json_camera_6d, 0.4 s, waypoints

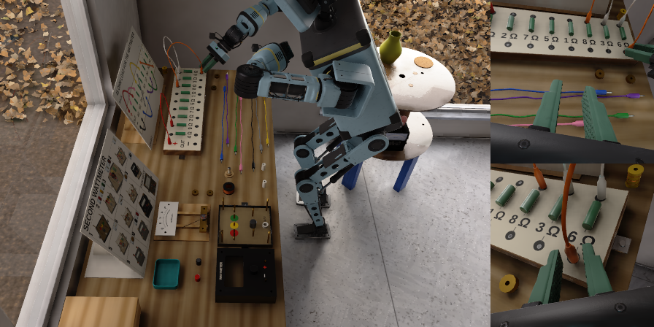R -193 -445 2239, -70 70 14, -53 -65 55, 24. L -15 -380 2018, -79 29 54, 19 -72 67, 24. Base. Camera 1420, 4 -67 -74
{"right": {"position": [-0.193, -0.445, 2.239], "rotation": [-0.471, -0.311, -0.825, -0.532, -0.646, 0.547], "gripper": 0.024}, "left": {"position": [-0.015, -0.380, 2.018], "rotation": [-0.581, -0.632, -0.512, 0.192, -0.718, 0.669], "gripper": 0.024}, "base": [0.000, 0.000, 0.000]}

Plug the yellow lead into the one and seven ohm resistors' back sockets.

{"right": {"position": [-0.180, -0.455, 2.237], "rotation": [-0.475, -0.292, -0.830, -0.535, -0.653, 0.536], "gripper": 0.024}, "left": {"position": [-0.013, -0.379, 2.013], "rotation": [-0.590, -0.639, -0.494, 0.204, -0.709, 0.675], "gripper": 0.024}, "base": [0.000, 0.000, 0.000]}
